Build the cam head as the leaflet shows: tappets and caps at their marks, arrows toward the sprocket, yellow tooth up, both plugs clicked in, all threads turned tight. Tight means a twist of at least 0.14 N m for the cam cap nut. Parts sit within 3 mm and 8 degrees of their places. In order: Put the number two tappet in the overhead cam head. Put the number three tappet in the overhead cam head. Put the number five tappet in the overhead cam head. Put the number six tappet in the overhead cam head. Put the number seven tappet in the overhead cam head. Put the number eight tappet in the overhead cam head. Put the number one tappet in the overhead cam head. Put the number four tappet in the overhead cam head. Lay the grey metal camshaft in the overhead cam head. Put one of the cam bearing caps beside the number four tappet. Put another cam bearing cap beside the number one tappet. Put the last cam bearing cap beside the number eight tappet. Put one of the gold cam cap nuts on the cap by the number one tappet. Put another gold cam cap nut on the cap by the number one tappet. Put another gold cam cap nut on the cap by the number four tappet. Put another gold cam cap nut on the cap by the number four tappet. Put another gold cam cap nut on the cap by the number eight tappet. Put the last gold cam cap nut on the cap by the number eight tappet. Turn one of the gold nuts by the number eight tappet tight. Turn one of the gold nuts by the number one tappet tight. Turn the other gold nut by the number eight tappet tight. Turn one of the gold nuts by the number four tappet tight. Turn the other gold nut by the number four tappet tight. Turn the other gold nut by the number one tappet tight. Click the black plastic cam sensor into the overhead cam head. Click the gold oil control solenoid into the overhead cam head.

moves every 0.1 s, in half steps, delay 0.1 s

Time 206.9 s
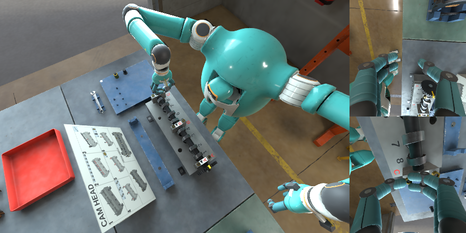C565 R481665360495600497407494464002t500489628i512508631m488508630e449614428 L582645242500600500415500448042t500531645i512471646m488471647e651594267

hold
Lm500499500
Lt500506502i500494502m500493502
Lt500518505i500480504m500479504
Lt500535502i500469502m500467502
Lt500534499i500463498m500467499
Lt500526495m500475496
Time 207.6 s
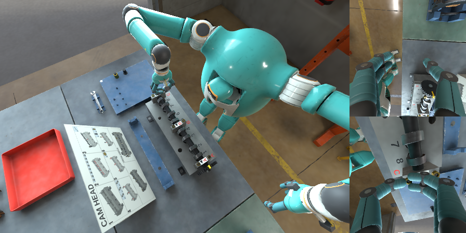C565 R481665360495600497407494464002t500489629i512508631m488508630e449614428 L582645242500600500415500448080t500549650i512453650m488451651e651594267

Lt500513497
Lt500506498
Li500498499
Rt500504498i500495498m500496498 L500498500t500496500i500503500m500503500
Rt500501499i500498499m500499499 L497488501t500488500i500511500m500512500
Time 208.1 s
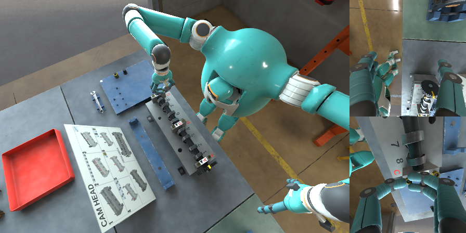C565 R481665360495600497407494464002t500489629i512508631m488508630e449614428 L582645242500600500415500448126t500575646i512427647m488427647e651594267

Rt500499500i500501500m500501500 L491478505t500488500i500511500
Rt500498500i500502500m500502500 L471478515t500490499i500510499m500510499
R500502500t500496500i500504500m500504500 L451484526t500493499i500508499m500503499
R500492500t500495500i500505500m500505500 L431494537t500495500i500504500m500504500
R500480500t500488500i500515500m500515500 L418504546t500502501
